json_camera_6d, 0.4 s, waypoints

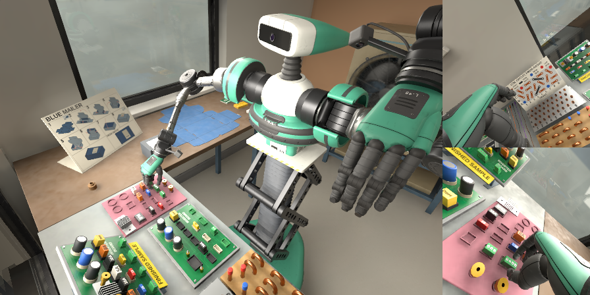R -291 163 1087, 0 82 57, -72 40 -57, 10, tips 15 29 125, 15 64 126, 7 43 74, -9 40 66, -21 39 59. L 202 44 366, 0 82 57, 73 -39 56, 96, tips 15 12 123, 21 -106 124, 4 -106 125, -13 -107 122, -28 -104 102. Base. Camera 783, 0 -82 -57
{"right": {"position": [-0.291, 0.163, 1.087], "rotation": [0.694, 0.408, -0.593, -0.720, 0.397, -0.570], "gripper": 0.010, "thumb": [0.015, 0.029, 0.125], "index": [0.015, 0.064, 0.126], "middle": [0.007, 0.043, 0.074], "ring": [-0.009, 0.040, 0.066], "little": [-0.021, 0.039, 0.059]}, "left": {"position": [0.202, 0.044, 0.366], "rotation": [-0.686, -0.418, 0.595, 0.727, -0.390, 0.565], "gripper": 0.096, "thumb": [0.015, 0.012, 0.123], "index": [0.021, -0.106, 0.124], "middle": [0.004, -0.106, 0.125], "ring": [-0.013, -0.107, 0.122], "little": [-0.028, -0.104, 0.102]}, "base": [0.000, 0.000, 0.000]}

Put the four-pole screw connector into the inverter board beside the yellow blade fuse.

{"right": {"position": [-0.291, 0.166, 1.089], "rotation": [0.694, 0.407, -0.593, -0.720, 0.396, -0.570], "gripper": 0.006, "thumb": [0.015, 0.033, 0.125], "index": [0.015, 0.061, 0.126], "middle": [0.007, 0.044, 0.074], "ring": [-0.010, 0.040, 0.065], "little": [-0.021, 0.039, 0.060]}, "left": {"position": [0.202, 0.044, 0.366], "rotation": [-0.686, -0.418, 0.595, 0.727, -0.390, 0.565], "gripper": 0.096, "thumb": [0.015, 0.012, 0.123], "index": [0.021, -0.106, 0.124], "middle": [0.004, -0.106, 0.125], "ring": [-0.013, -0.107, 0.122], "little": [-0.028, -0.104, 0.102]}, "base": [0.000, 0.000, 0.000]}
